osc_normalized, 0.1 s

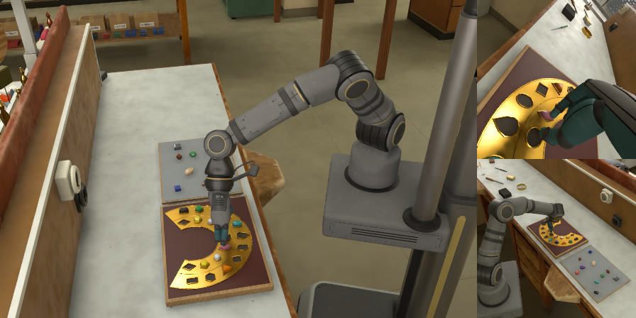R 389 348 39, 1 -8 -100, -13 99 -8, 9, tips 13 23 104, 13 53 104, 5 36 62. Base. Camera 154 1105 808, 20 -79 -57, -97 -23 -3

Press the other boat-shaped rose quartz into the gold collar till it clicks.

[0.001, -0.001, 0.050, 0.000, 0.000, 0.000, 0.49, 0.000, -0.006, 0.000, 0.000, 0.020, 0.000, 0.000, 0.000, 0.000, 0.000, 0.000, 0.000]
